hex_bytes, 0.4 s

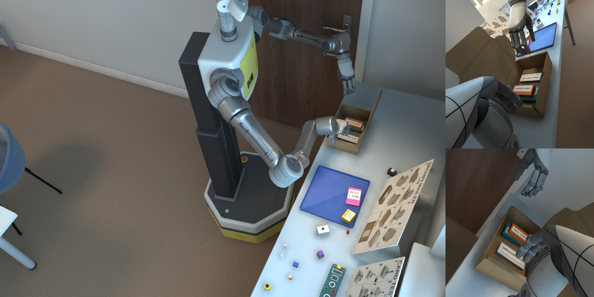R 285 1692 1279, 8 99 -6, 59 0 81, 64, tips 12 11 134, 25 91 135, 6 92 136, -12 91 131. L 360 1670 1587, 0 100 0, -22 0 98, 75, tips 11 -5 134, 25 -96 136, 7 -97 135, -11 -97 131. Base. Camera 2587, -12 79 60, 99 15 0

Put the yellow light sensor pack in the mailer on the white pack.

6653E286C80B7FC8C060B8008008008008008008008008008008008008037FD7FE80080080045D800800800800800800800800800800800800800800800
